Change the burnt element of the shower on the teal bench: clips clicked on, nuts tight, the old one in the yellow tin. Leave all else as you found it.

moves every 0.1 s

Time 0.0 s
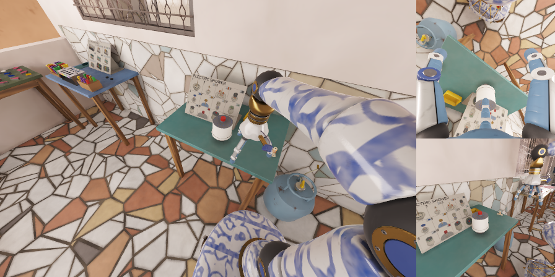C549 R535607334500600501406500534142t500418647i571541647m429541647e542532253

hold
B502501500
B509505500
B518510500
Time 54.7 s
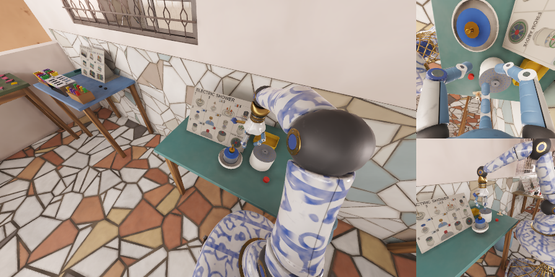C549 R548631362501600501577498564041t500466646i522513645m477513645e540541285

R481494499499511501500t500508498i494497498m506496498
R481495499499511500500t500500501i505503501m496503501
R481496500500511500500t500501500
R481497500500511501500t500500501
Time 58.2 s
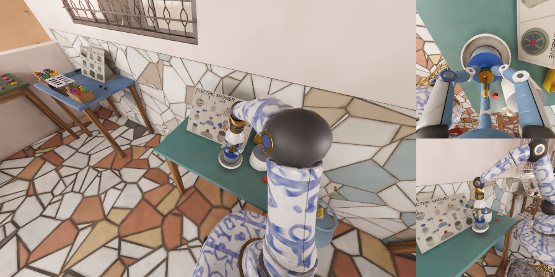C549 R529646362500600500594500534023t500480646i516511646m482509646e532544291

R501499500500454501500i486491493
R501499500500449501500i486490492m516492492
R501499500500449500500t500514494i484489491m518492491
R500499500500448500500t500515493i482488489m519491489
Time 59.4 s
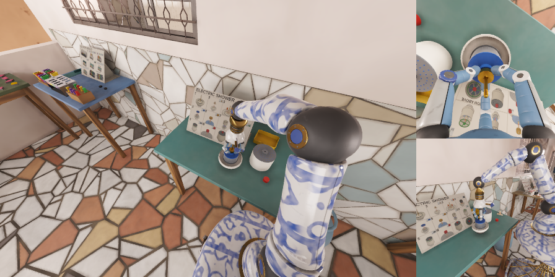C549 R530646361500600500412500548023t500480646i517510646m483509646e544544292

R500498500501448500500
R500499500500449501500
R500498500500449501500
R500498501500448500500
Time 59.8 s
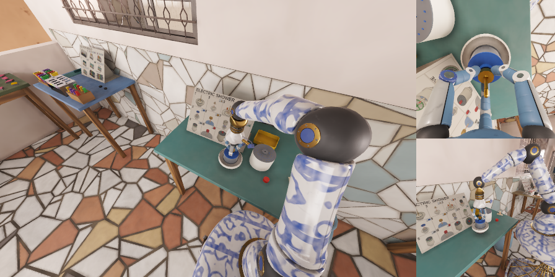C549 R530646361500600500404500474023t500481646i517510646m483509646e548545293

R500498500500448500500
R500498500500448500500e507501501
R500498500500448501500
R500498500500449501500
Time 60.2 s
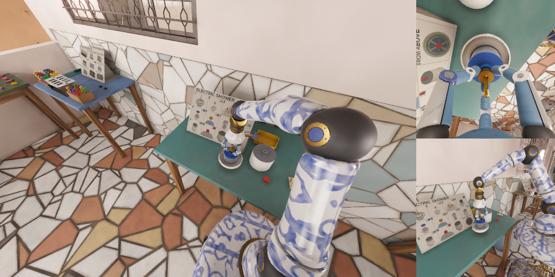C549 R530646362500600499450500414023t500481646i517510646m483509646e552546294

R500498500501460500500
R500498500501480500500
hold
hold
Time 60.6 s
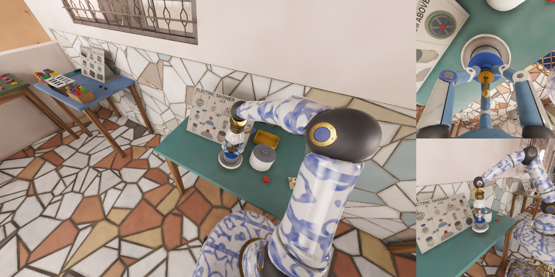C549 R530646362500600500475500403023t500481646i517510646m483509646e555546294

Rt500512495i486490492m516492492
Rt500504499i495496498m506497498
R500499500t500499500i501500500m499500500
Rt500499500i501501500m499500500
Rt500498499i501501499m499501499
Rt500498499i501501499m498501499
Rt500495500i504502500m496503500
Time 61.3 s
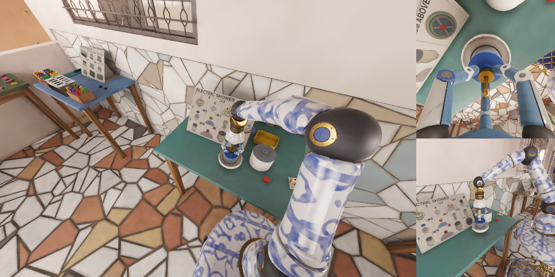C549 R530646362500600500475500403029t500477646i519512646m480511646e555546294

Ri504502500
hold
hold
Rt500499500
hold
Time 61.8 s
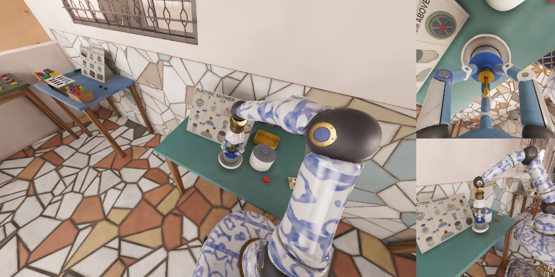C549 R530646362500600500475500403037t500474646i523514646m477513647e555546294

R500500500500504500500
R500500499500522500500
R500500499500542500500
R500500500500551500500
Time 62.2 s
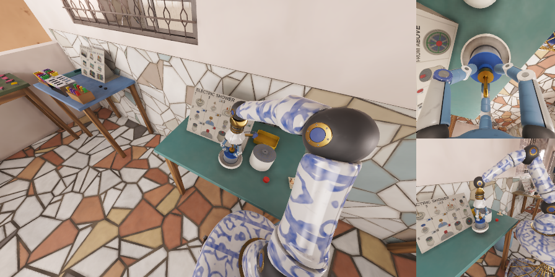C549 R530646362500600500437500422037t500473646i523514646m477513647e553545293

R500499500499553500500
R500499500499553500500
R500500500500553500500
R500500500500552499500
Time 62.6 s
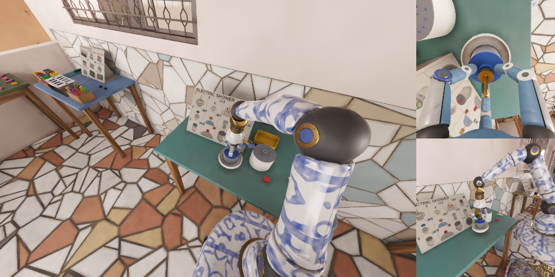C549 R530646362500600500400500490037t500473646i523514646m477513647e548545292

R500500500499552500500
R499500500500553500500
R500500500500553500500
R500499500500552500500
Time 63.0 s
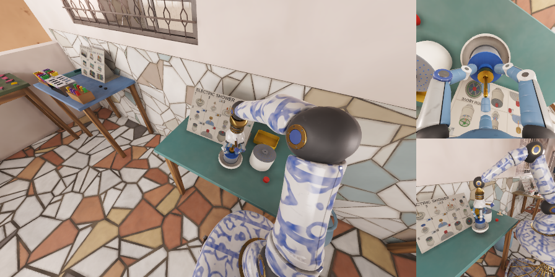C549 R530646362500600500423500564037t500473646i523514646m477513647e544544292

R500500500500553500500
R500500500499553499500
R500500500499553500500
R500500500500554500500
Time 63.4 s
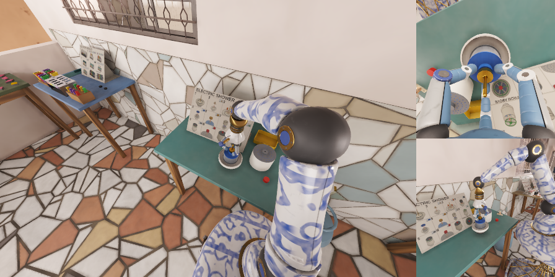C549 R530646362500600500491500600037t500473646i523514646m477513647e540544292

R500500499500553499500
R500500499500553499500
R500500500500552500500
R500500500500552500500
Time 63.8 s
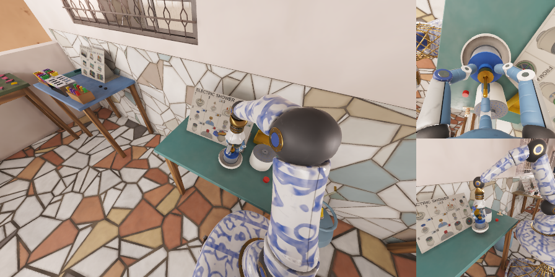C549 R530646362500600500565500576037t500473646i523514646m477513647e536544291

R500500500500553500500
R500500500500553499500
R500500500500553499500
R499500500500553500500
